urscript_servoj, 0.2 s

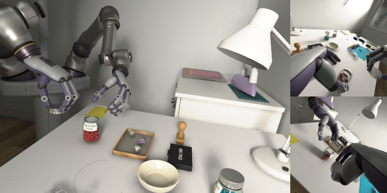R joints -7 59 44 8 54 -51, 702 -142 140, 0 0 -100, 64 77 0, 40, tips 18 25 136, 25 80 138, 6 83 137, -14 76 133. L joints -10 53 91 -44 -14 79, 706 12 122, 9 -77 -64, -98 -18 8, 76, tips 16 -5 137, 27 -97 138, 5 -98 138, -16 -98 134. Camera 1306 -309 374, -73 61 -31, 62 78 9
servoj([-0.1223, 1.0220, 0.7609, 0.1413, 0.9511, -0.8846]) # right
rq_move(159) # right
set_thumb([0.018, 0.025, 0.136]) # right
set_index([0.025, 0.080, 0.138]) # right
set_middle([0.006, 0.083, 0.137]) # right
set_ring([-0.014, 0.076, 0.133]) # right
servoj([-0.1734, 0.9330, 1.5909, -0.7724, -0.2386, 1.3793]) # left
rq_move(71) # left
set_thumb([0.016, -0.005, 0.137]) # left
set_index([0.027, -0.097, 0.138]) # left
set_middle([0.005, -0.098, 0.138]) # left
set_ring([-0.016, -0.098, 0.134]) # left

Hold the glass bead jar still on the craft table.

rq_move(194) # right
set_thumb([0.021, 0.058, 0.125]) # right
set_index([0.023, 0.060, 0.133]) # right
set_middle([0.005, 0.069, 0.133]) # right
servoj([-0.1113, 0.9595, 1.6777, -0.6793, -0.5060, 1.3757]) # left
set_index([0.026, -0.098, 0.138]) # left
set_middle([0.005, -0.097, 0.138]) # left
